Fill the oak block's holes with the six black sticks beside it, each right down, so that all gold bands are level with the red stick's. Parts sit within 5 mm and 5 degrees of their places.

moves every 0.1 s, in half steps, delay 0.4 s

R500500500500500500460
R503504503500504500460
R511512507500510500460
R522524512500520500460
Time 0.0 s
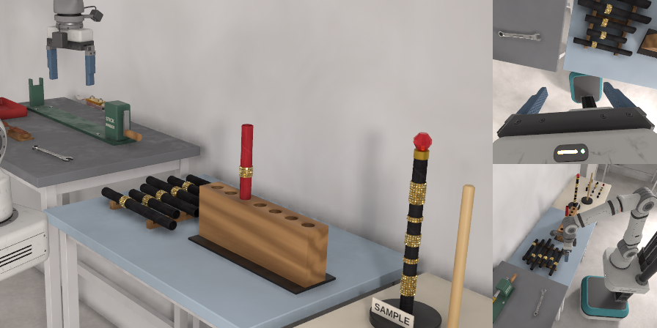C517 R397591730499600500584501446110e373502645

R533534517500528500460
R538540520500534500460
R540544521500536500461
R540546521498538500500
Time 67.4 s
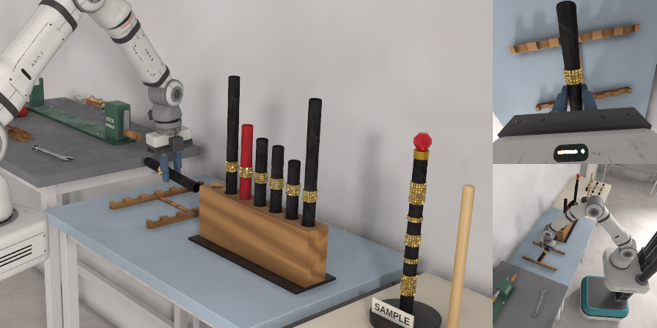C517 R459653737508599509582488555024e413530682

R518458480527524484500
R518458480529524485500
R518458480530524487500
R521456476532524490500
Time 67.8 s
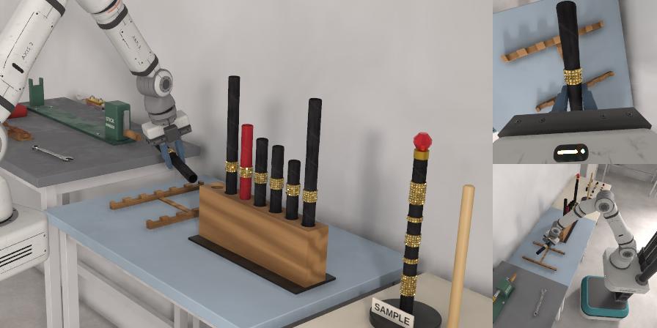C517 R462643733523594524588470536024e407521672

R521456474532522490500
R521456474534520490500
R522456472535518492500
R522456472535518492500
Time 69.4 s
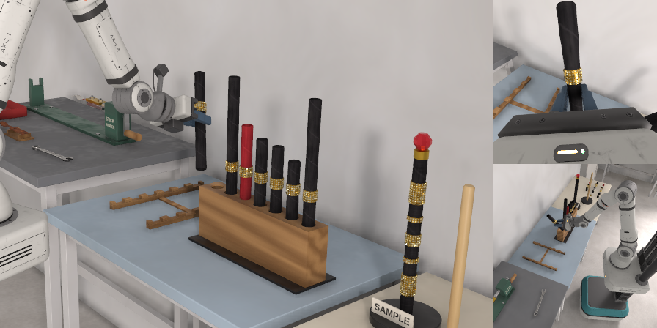C517 R481609709566536566575464445024e400508646

R526498455537512499500
R525504457535512499500
R519506466529510499500
R513504474519506499500
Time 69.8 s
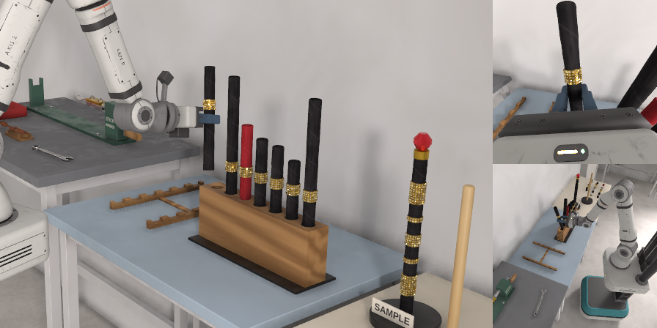C517 R487605700572517567569481431024e407510644

R505502487508502500500
hold
hold
R500500500500500500500
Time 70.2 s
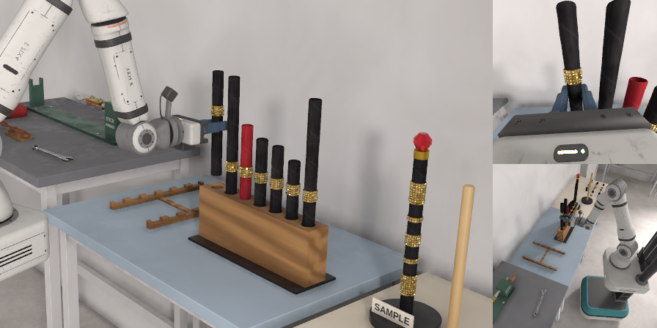C517 R491606692577502564564498423024e418516644

hold
R500508500
R500522500
R500528500
R502526500
R500520500
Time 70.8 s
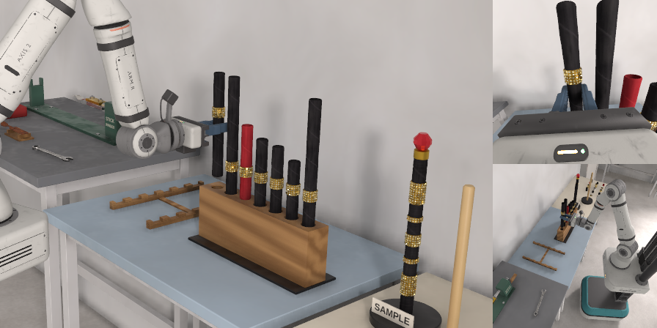C517 R492606691577500564564499423024e420517644

R500516500
R500514500
R500516500
R500526500
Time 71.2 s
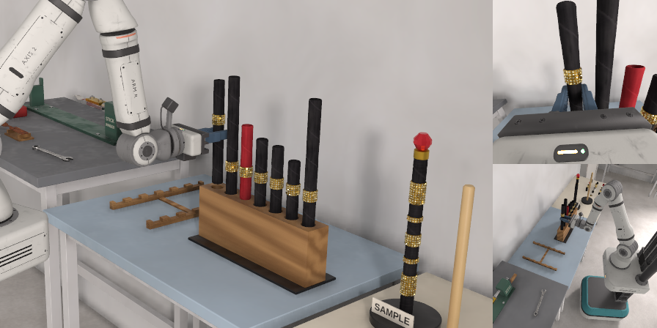C517 R492611691577500564564499423024e425521646

R500540500
R500552500
R500556500
R500556500
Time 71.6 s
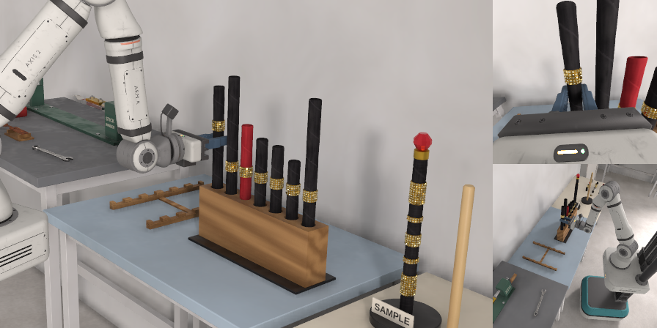C517 R492614691577500564564499423024e428523647

R500556500
R500548500
R500532500
R500516500
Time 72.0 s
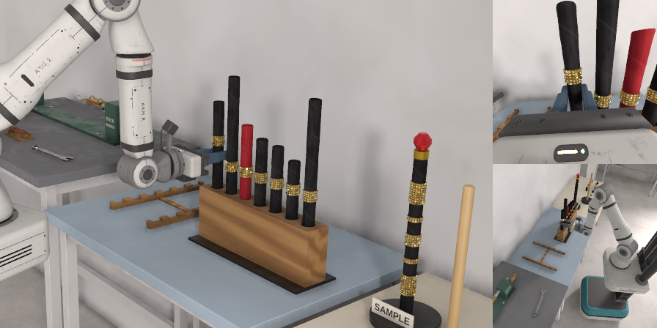C517 R492626691577500564564499423024e439534650

R500510500
R500508500
hold
hold
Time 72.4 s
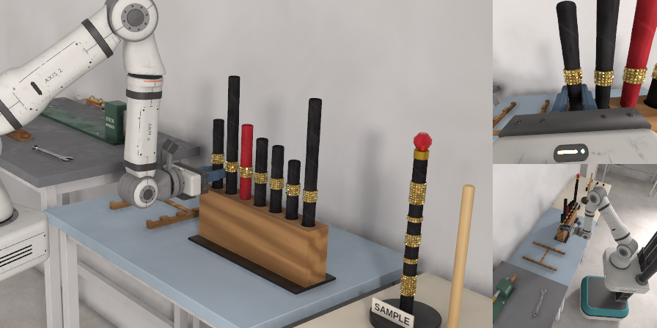C517 R492634691577500564564499423024e444541652

R500504500500500502513
hold
hold
hold
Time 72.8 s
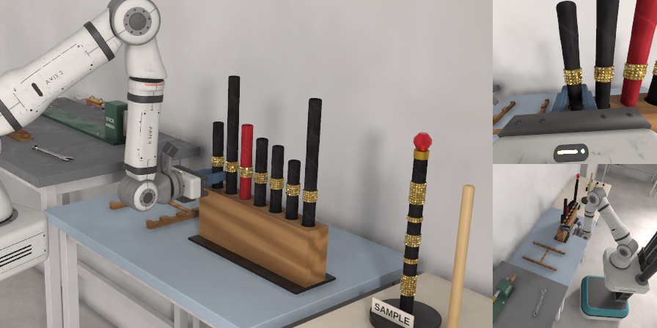C517 R492635691577500564564499423024e445542652

R497498497
R485496488
R470494474
R448490454
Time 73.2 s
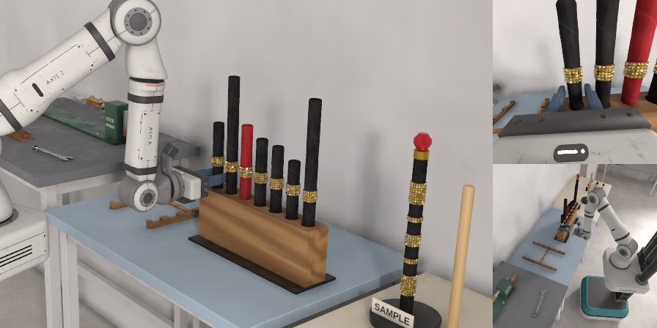C517 R492636691577500564564500423037e445543652

R438486437503500497500
R456484421509500490500
R483484413512500485500
R505488425512500485500
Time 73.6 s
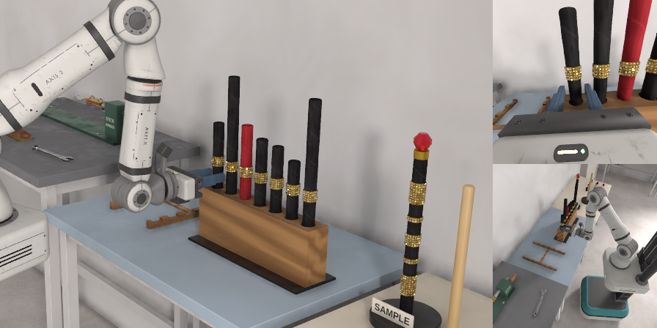C517 R488635687577501564564500423037e445542651

R509490449512500486500
R506494475
hold
hold
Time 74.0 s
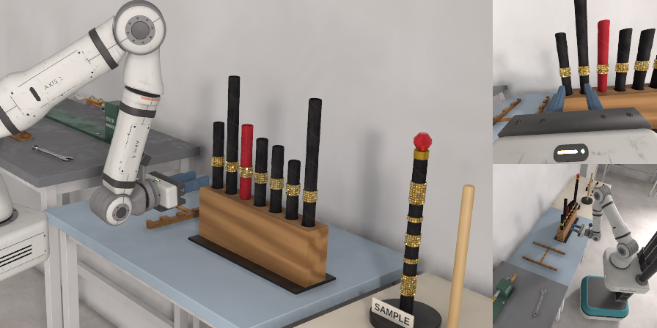C517 R480632671577492563563499423037e450545637

hold
hold
hold
hold
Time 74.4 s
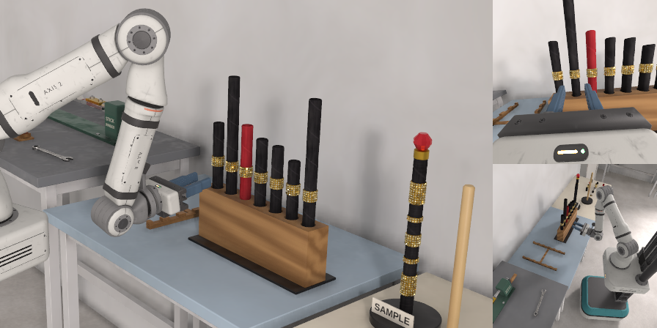C517 R481631666576486563564500423037e453548629

hold
hold
hold
hold
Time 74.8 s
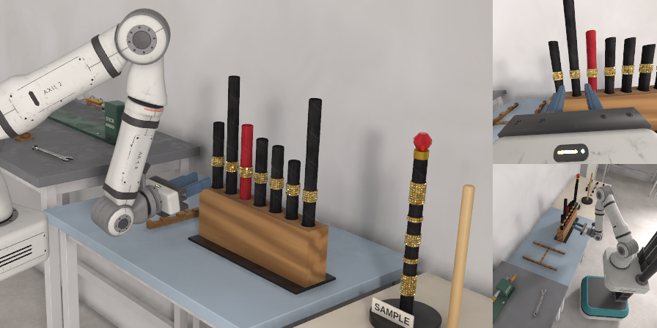C517 R481631666576486563563500423037e453548629

hold
hold
hold
hold
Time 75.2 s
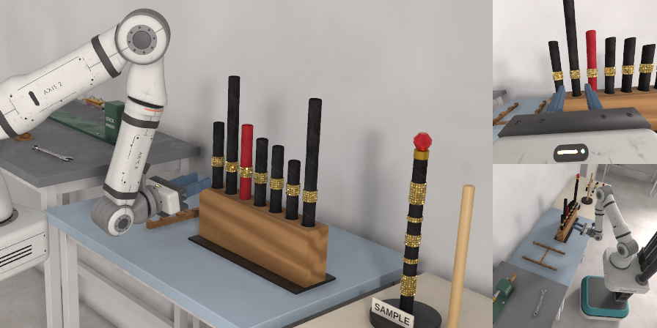C517 R481631666576486563563500423037e453548629

done
